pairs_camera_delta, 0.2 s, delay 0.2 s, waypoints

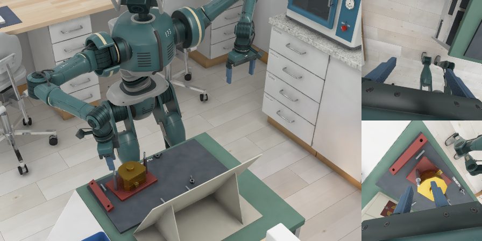R -243 147 1692, 11 75 65, -7 -65 76, 40. L 248 -186 1993, 1 80 60, -82 35 -45, 110. Base. Camera 1297, -1 -80 -61

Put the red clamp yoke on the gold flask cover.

R: position x=-55 y=+53 z=-4 rotation rx=+12.9 ry=+32.6 rz=+19.5 grip=-4 | L: position x=+0 y=+0 z=+0 | base forward=+0 left=+0 turn_left=+0.0
